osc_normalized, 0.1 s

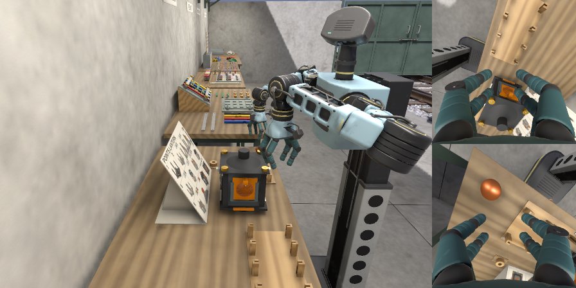R 304 -381 123, 1 2 -100, -52 86 1, 57, tips 19 -37 131, 19 36 131, -19 36 131, -19 -36 131. L 324 287 297, -1 0 -100, 93 38 -1, 38, tips 19 27 131, 19 -27 131, -19 -26 131, -19 27 131. Base. Camera 492 1059 676, 2 -92 -39, -100 -2 0

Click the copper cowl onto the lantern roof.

[-0.034, -0.068, -0.097, -0.005, 0.002, -0.029, -0.02, 0.000, 0.000, 0.000, 0.000, 0.000, 0.000, 0.000, 0.000, 0.000, 0.000, 0.000, 0.000, 0.000, 0.000, 0.000, 0.000, 0.000, 0.000, 0.31, 0.000, 0.000, 0.000, 0.000, 0.000, 0.000, 0.000, 0.000, 0.000, 0.000, 0.000, 0.000, 0.000, 0.000, 0.000]
